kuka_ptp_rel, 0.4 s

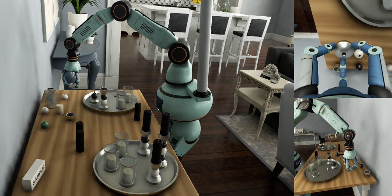R joints 20 48 78 3 47 -83, 548 -210 71, 0 -1 -100, 48 88 0, 48, tips 0 -30 146, 29 17 146, -27 15 146. Torso joints 280. Base. Camera 488 1328 650, -24 -89 -39, -97 22 9

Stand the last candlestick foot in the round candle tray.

PTP_REL {A1 1.41, A2 -13.87, A3 21.34, A4 0.72, A5 -7.37, A6 -2.24}
GRIP(32.6)
